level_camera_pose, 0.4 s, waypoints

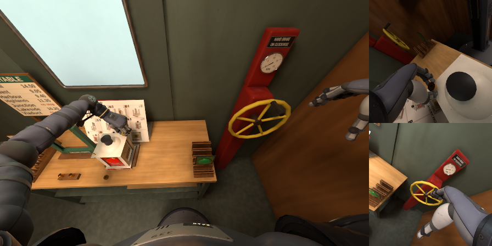R 387 238 221, 0 100 0, -5 0 100, 96, tips 15 -12 123, 21 106 124, 4 106 125, -13 107 122, -28 104 102. L -347 571 409, 0 100 1, -98 0 20, 19, tips 16 -30 125, 23 -64 125, 5 -63 124, -10 -43 56, -22 -42 51. Base. Camera 770, 0 76 65, 100 0 0
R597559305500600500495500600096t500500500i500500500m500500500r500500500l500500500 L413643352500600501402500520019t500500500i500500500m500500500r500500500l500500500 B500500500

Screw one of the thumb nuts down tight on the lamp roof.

L413644352500600500401500485024t500502500i500497500m500497500l501501501
